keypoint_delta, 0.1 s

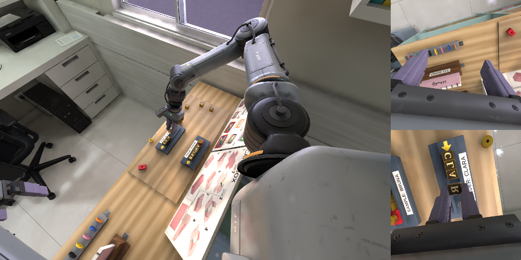R -125 699 410, -21 93 -30, -82 -1 57, 21. L -470 465 38, 1 100 6, 83 -4 56, 94. Base. Head -81 60. Camera 796, 0 87 50, 100 0 0

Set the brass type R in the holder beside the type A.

R496504498488500510521500484 L500500500501500500501500500 B500500500
